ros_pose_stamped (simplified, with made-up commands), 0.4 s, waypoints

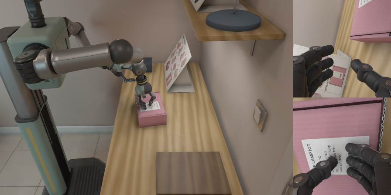R 523 8 90, 14 -1 -99, -99 -6 -14, 13, tips 0 -17 145, 23 15 146, 0 14 146, -23 14 146. L 462 214 163, 88 -32 -36, -41 -12 -91, 28, tips 0 24 145, 23 -22 147, 0 -22 147, -23 -22 147. Base. Camera 471 -1100 903, 4 82 -57, 100 -7 -4
right_pose: {position: {x: 0.5235, y: 0.0077, z: 0.0900}, orientation: {x: -0.726, y: 0.684, z: -0.054, w: 0.045}}
right_gripper: {position: 0.0134}
right_thumb: {thumb_x: 0.0000, thumb_y: -0.0167, thumb_z: 0.1447}
right_index: {index_x: 0.0230, index_y: 0.0145, index_z: 0.1463}
right_middle: {middle_x: 0.0000, middle_y: 0.0144, middle_z: 0.1461}
right_ring: {ring_x: -0.0230, ring_y: 0.0139, ring_z: 0.1459}
left_pose: {position: {x: 0.4624, y: 0.2144, z: 0.1634}, orientation: {x: -0.554, y: 0.609, z: -0.501, w: 0.266}}
left_gripper: {position: 0.0279}
left_thumb: {thumb_x: 0.0000, thumb_y: 0.0237, thumb_z: 0.1449}
left_index: {index_x: 0.0230, index_y: -0.0218, index_z: 0.1466}
left_middle: {middle_x: 0.0000, middle_y: -0.0219, middle_z: 0.1466}
left_ring: {ring_x: -0.0230, ring_y: -0.0221, ring_z: 0.1467}
base: {forward: 0.0000, left: 0.0000, turn_left: 0.000}

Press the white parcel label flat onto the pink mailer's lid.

right_pose: {position: {x: 0.5182, y: 0.0072, z: 0.1024}, orientation: {x: -0.725, y: 0.685, z: -0.054, w: 0.045}}
right_gripper: {position: 0.0140}
right_thumb: {thumb_x: 0.0000, thumb_y: -0.0168, thumb_z: 0.1444}
right_index: {index_x: 0.0230, index_y: 0.0147, index_z: 0.1463}
right_middle: {middle_x: 0.0000, middle_y: 0.0152, middle_z: 0.1465}
right_ring: {ring_x: -0.0230, ring_y: 0.0157, ring_z: 0.1468}
left_pose: {position: {x: 0.4635, y: 0.2144, z: 0.1622}, orientation: {x: -0.554, y: 0.609, z: -0.501, w: 0.266}}
left_gripper: {position: 0.0286}
left_thumb: {thumb_x: 0.0000, thumb_y: 0.0245, thumb_z: 0.1451}
left_index: {index_x: 0.0230, index_y: -0.0219, index_z: 0.1466}
left_middle: {middle_x: 0.0000, middle_y: -0.0220, middle_z: 0.1463}
left_ring: {ring_x: -0.0230, ring_y: -0.0218, ring_z: 0.1467}
